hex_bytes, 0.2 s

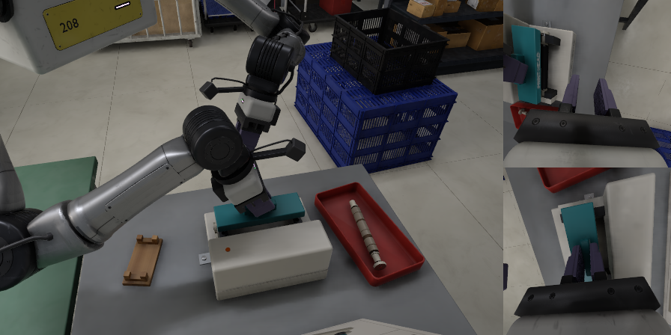R 10 466 422, 41 91 9, 22 0 -98, 13. L -23 449 565, -31 90 -31, -20 26 94, 28. Base. Camera 583, -1 67 74, 100 1 0

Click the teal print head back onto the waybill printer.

7CF80486A800800800FEE800800800800800800B4C800800800
